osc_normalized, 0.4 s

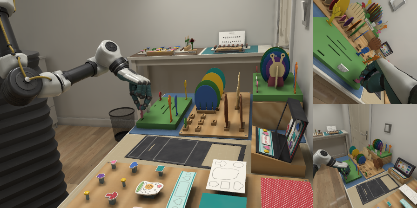R 314 -475 62, -19 -19 -96, 50 -86 7, 0, tips 15 40 124, 25 52 125, 5 53 125, -10 43 56, -22 42 51. Base. Camera -284 -1228 383, 63 71 -31, 73 -68 -9

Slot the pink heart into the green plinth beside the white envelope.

[0.004, 0.001, -0.027, -0.008, -0.008, -0.071, 1.00, 0.000, 0.000, 0.000, 0.000, 0.000, 0.000, 0.000, 0.000, 0.000, 0.000, 0.000, 0.000, 0.000, 0.000, 0.000, 0.000, 0.000, 0.000]
